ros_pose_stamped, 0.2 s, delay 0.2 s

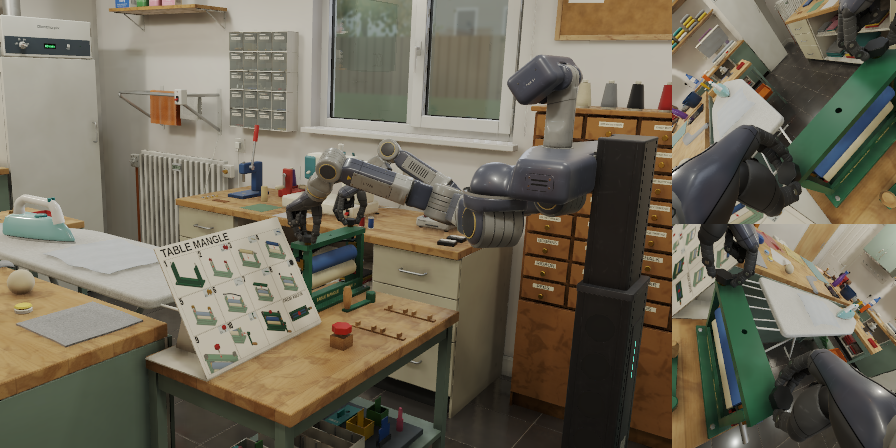R 675 -146 209, -1 0 -100, 74 68 0, 24, tips 10 27 123, 25 65 125, 6 66 124, -10 40 60, -21 40 54. L 641 108 211, -1 0 -100, -97 25 1, 24, tips 20 -26 124, 24 -67 125, 5 -64 125, -10 -40 61, -21 -39 55. Base. Camera -435 1483 644, 57 -79 -22, -81 -59 3
right_pose: {position: {x: 0.6753, y: -0.1457, z: 0.2091}, orientation: {x: -0.402, y: -0.916, z: 0.001, w: 0.003}}
right_gripper: {position: 0.0235}
right_thumb: {thumb_x: 0.0101, thumb_y: 0.0272, thumb_z: 0.1233}
right_index: {index_x: 0.0246, index_y: 0.0654, index_z: 0.1247}
right_middle: {middle_x: 0.0056, middle_y: 0.0660, middle_z: 0.1243}
right_ring: {ring_x: -0.0098, ring_y: 0.0403, ring_z: 0.0600}
right_little: {little_x: -0.0208, little_y: 0.0395, little_z: 0.0539}
left_pose: {position: {x: 0.6408, y: 0.1085, z: 0.2107}, orientation: {x: 0.611, y: -0.791, z: -0.004, w: 0.002}}
left_gripper: {position: 0.0237}
left_thumb: {thumb_x: 0.0195, thumb_y: -0.0265, thumb_z: 0.1239}
left_index: {index_x: 0.0237, index_y: -0.0669, index_z: 0.1250}
left_middle: {middle_x: 0.0053, middle_y: -0.0635, middle_z: 0.1247}
left_ring: {ring_x: -0.0096, ring_y: -0.0398, ring_z: 0.0608}
left_little: {little_x: -0.0205, little_y: -0.0392, little_z: 0.0547}
base: {forward: 0.0000, left: 0.0000, turn_left: 0.000}

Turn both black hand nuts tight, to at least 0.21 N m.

right_pose: {position: {x: 0.6771, y: -0.1452, z: 0.2103}, orientation: {x: -0.614, y: -0.790, z: 0.002, w: 0.000}}
right_gripper: {position: 0.0081}
right_thumb: {thumb_x: 0.0211, thumb_y: 0.0533, thumb_z: 0.1142}
right_index: {index_x: 0.0216, index_y: 0.0544, index_z: 0.1212}
right_middle: {middle_x: 0.0056, middle_y: 0.0545, middle_z: 0.1199}
right_ring: {ring_x: -0.0098, ring_y: 0.0408, ring_z: 0.0571}
right_little: {little_x: -0.0210, little_y: 0.0407, little_z: 0.0514}
left_pose: {position: {x: 0.6412, y: 0.1082, z: 0.2108}, orientation: {x: 0.377, y: -0.926, z: -0.002, w: 0.005}}
left_gripper: {position: 0.0079}
left_thumb: {thumb_x: 0.0142, thumb_y: -0.0514, thumb_z: 0.1148}
left_index: {index_x: 0.0216, index_y: -0.0526, index_z: 0.1205}
left_middle: {middle_x: 0.0054, middle_y: -0.0534, middle_z: 0.1203}
left_ring: {ring_x: -0.0095, ring_y: -0.0407, ring_z: 0.0576}
left_little: {little_x: -0.0207, little_y: -0.0397, little_z: 0.0521}
base: {forward: -0.0001, left: 0.0000, turn_left: 0.000}
